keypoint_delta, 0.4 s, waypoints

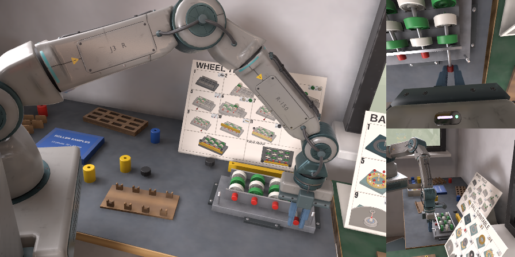R 290 603 638, 0 100 0, 97 0 -25, 14. Base. Camera 648, 3 50 87, 100 -7 0

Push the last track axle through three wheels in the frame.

R509500537508500499494500502 B500500500
